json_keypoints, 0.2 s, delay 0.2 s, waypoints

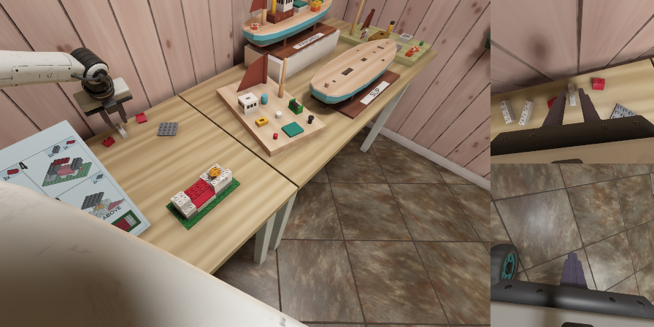R 73 -423 333, 19 -27 -94, -5 -96 26, 0. L 482 658 793, 17 37 -91, 90 -44 0, 32. Base. Head 25 52. Camera 138 32 1305, 56 26 -79, 42 -91 0
{"right": {"points": [49.9, -391.4, 446.5, 73.3, -413.7, 330.5, 72.3, -433.0, 335.7]}, "left": {"points": [460.8, 614.6, 902.6, 505.2, 647.1, 792.8, 458.1, 669.9, 793.0]}, "base": [0.0, 0.0, 0.000], "head": [0.437, 0.907]}

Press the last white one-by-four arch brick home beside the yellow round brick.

{"right": {"points": [49.1, -391.6, 446.4, 72.6, -414.0, 330.4, 71.6, -433.2, 335.7]}, "left": {"points": [457.6, 615.4, 881.9, 502.3, 648.0, 772.2, 454.9, 670.9, 772.3]}, "head": [0.429, 0.905]}
